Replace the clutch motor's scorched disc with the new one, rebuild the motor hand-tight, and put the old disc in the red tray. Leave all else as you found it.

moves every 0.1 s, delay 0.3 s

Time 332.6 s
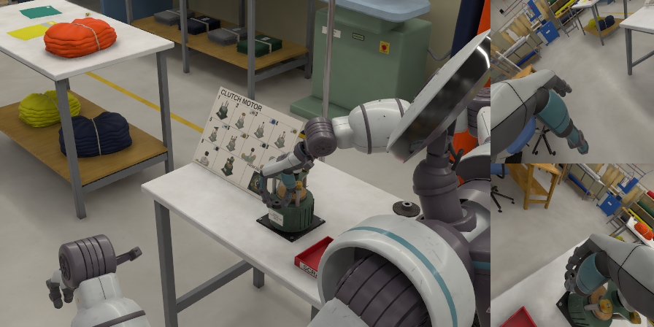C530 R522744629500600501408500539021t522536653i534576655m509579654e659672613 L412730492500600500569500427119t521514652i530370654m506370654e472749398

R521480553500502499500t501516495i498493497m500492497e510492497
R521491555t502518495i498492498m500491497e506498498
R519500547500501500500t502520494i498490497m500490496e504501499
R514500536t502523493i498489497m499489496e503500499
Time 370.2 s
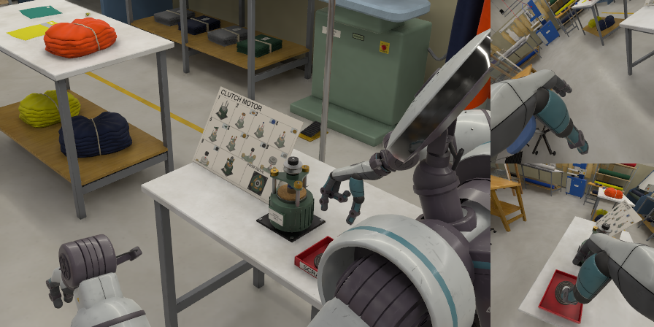C530 R563741604475594477432500574046t521513653i522603655m508555593e707667587 L412730492500600500569500427119t521514652i530370654m506370654e472749398

hold
hold
hold
hold
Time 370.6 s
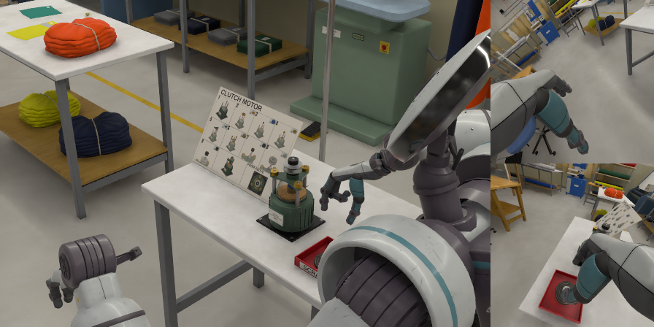C530 R563741604475594477432500574046t521513653i522603655m508555593e707667587 L412730492500600500569500427119t521514652i530370654m506370654e472749398

hold
hold
hold
hold
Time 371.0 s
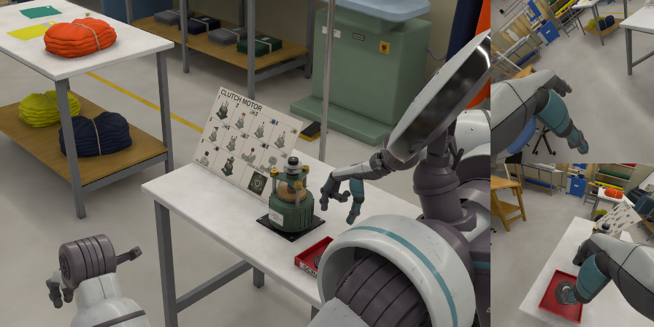C530 R563741604475594477432500574046t521513653i522603655m508555593e707667587 L412730492500600500569500427119t521514652i530370654m506370654e472749398

hold
hold
hold
hold
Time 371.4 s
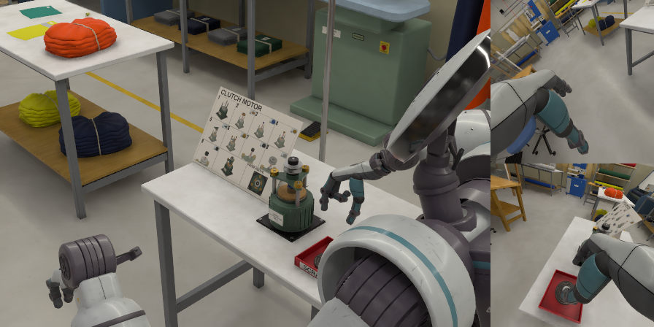C530 R563741604475594477432500574046t521513653i522603655m508555593e707667587 L412730492500600500569500427119t521514652i530370654m506370654e472749398

hold
hold
hold
hold
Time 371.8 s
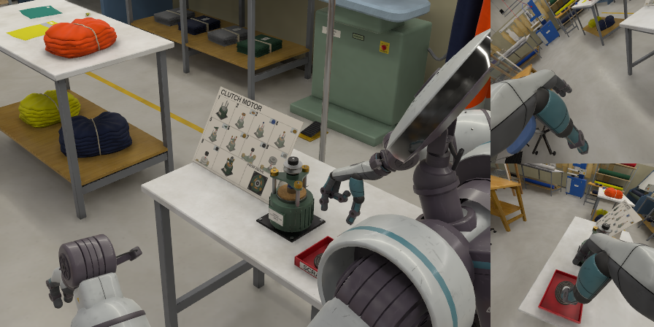C530 R563741604475594477432500574046t521513653i522603655m508555593e707667587 L412730492500600500569500427119t521514652i530370654m506370654e472749398

hold
hold
hold
hold
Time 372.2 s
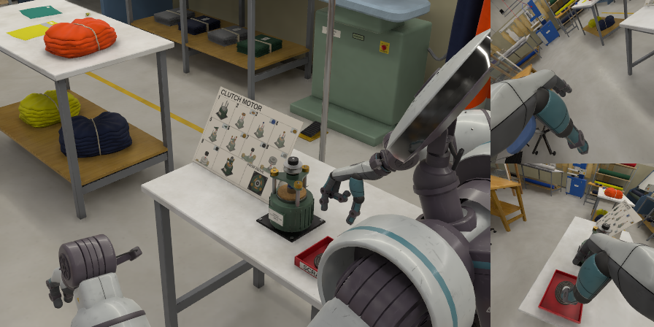C530 R563741604475594477432500574046t521513653i522603655m508555593e707667587 L412730492500600500569500427119t521514652i530370654m506370654e472749398

hold
hold
hold
hold
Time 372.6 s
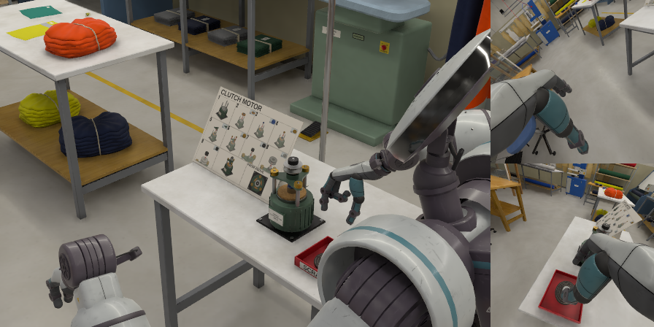C530 R563741604475594477432500574046t521513653i522603655m508555593e707667587 L412730492500600500569500427119t521514652i530370654m506370654e472749398

hold
hold
hold
hold
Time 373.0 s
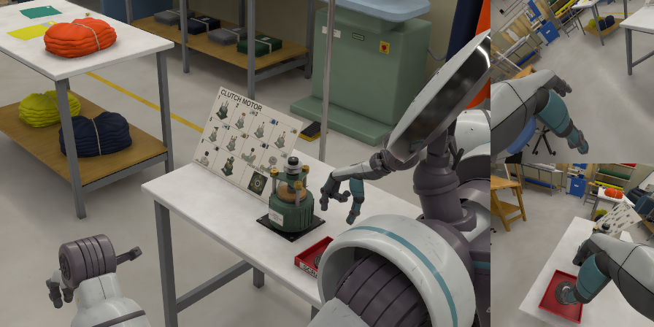C530 R563741604475594477432500574046t521513653i522603655m508555593e707667587 L412730492500600500569500427119t521514652i530370654m506370654e472749398

hold
hold
hold
hold
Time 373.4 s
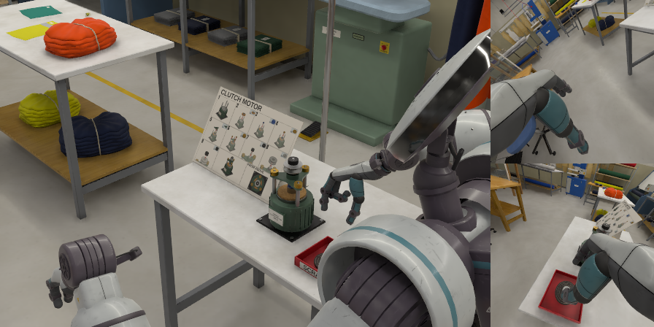C530 R563741604475594477432500574046t521513653i522603655m508555593e707667587 L412730492500600500569500427119t521514652i530370654m506370654e472749398

hold
hold
hold
hold
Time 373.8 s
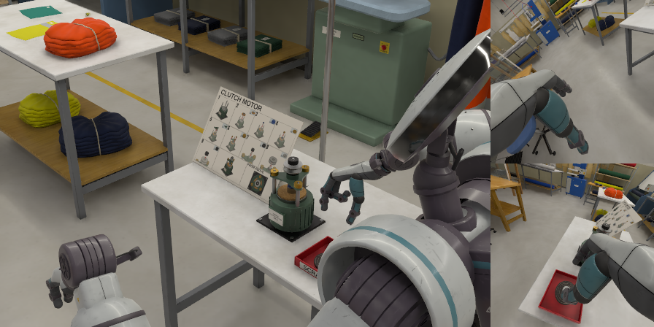C530 R563741604475594477432500574046t521513653i522603655m508555593e707667587 L412730492500600500569500427119t521514652i530370654m506370654e472749398

hold
hold
hold
hold
